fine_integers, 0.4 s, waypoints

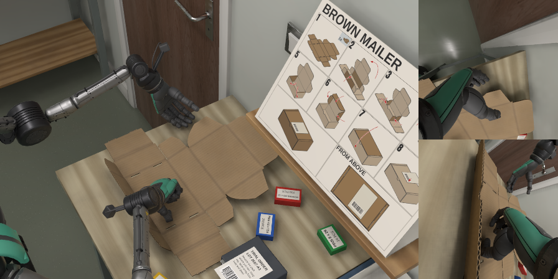R 530 -57 799, 35 -17 -92, 47 88 2, 18, tips 15 24 105, 17 70 106, 6 44 74, -10 40 66, -21 39 60. L 729 166 864, 48 -79 -38, -7 -47 88, 79, tips 15 0 124, 21 -94 125, 4 -94 125, -12 -95 122, -27 -96 107. Base. Camera 154 -888 2083, 34 57 -74, 85 -52 -1
53037,-5717,79947,6730,26663,-1111,1817,1546,2364,10522,1708,6999,10600,636,4362,7442,-977,4046,6593,-2143,3867,5989,72933,16620,86415,19916,2361,5640,7935,1517,30,12446,2077,-9404,12519,404,-9407,12538,-1234,-9470,12191,-2747,-9554,10668,0,0,0

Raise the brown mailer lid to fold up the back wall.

52903,-5787,78632,6693,26750,-1236,1900,1768,2329,10653,1697,7083,10847,638,4360,7413,-980,4050,6594,-2122,3863,5998,73376,14716,86010,19917,2167,5511,7941,1535,36,12444,2074,-9437,12593,399,-9419,12539,-1238,-9450,12193,-2741,-9584,10719,-20,4,0
